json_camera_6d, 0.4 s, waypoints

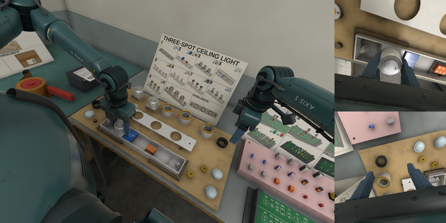R 235 68 521, -12 71 70, -50 56 -66, 74. L -176 54 580, -13 71 70, 89 40 -24, 45. Base. Camera 512, 13 -71 -70
{"right": {"position": [0.235, 0.068, 0.521], "rotation": [0.858, 0.429, -0.282, -0.498, 0.562, -0.660], "gripper": 0.074}, "left": {"position": [-0.176, 0.054, 0.580], "rotation": [0.441, -0.588, 0.678, 0.888, 0.395, -0.235], "gripper": 0.045}, "base": [0.000, 0.000, 0.000]}

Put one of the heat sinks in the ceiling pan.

{"right": {"position": [0.235, 0.068, 0.521], "rotation": [0.858, 0.429, -0.282, -0.498, 0.563, -0.660], "gripper": 0.074}, "left": {"position": [-0.176, 0.054, 0.580], "rotation": [0.441, -0.588, 0.678, 0.888, 0.395, -0.235], "gripper": 0.060}, "base": [0.000, 0.000, 0.000]}
